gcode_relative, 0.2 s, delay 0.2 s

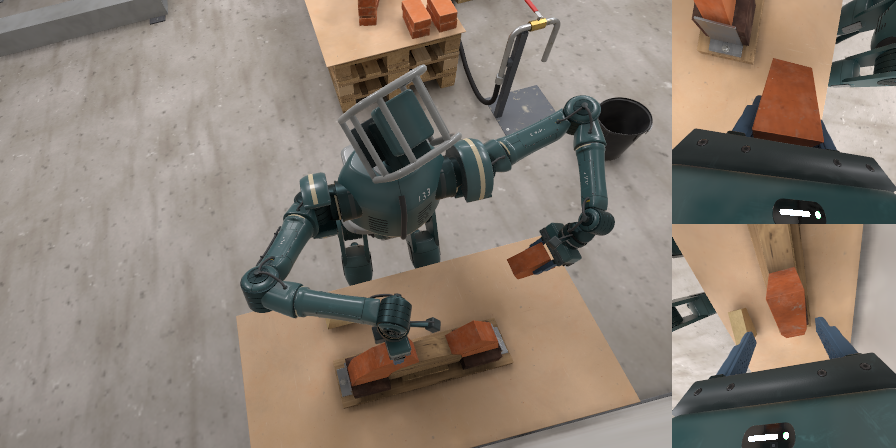R 442 -108 322, 0 -2 -100, 100 3 0, 83. L 279 350 190, 0 -51 -86, -100 -1 0, 54. Base. Camera 679 -173 1338, -50 0 -86, 19 97 -12

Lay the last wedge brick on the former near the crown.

T1 G91 G1 X-21.0 Y-22.7 Z-14.1 A6.3 B-0.2 C0.0 S83.0
T2 G91 G1 X20.9 Y-25.1 Z31.7 A5.2 B0.2 C0.3 S44.0
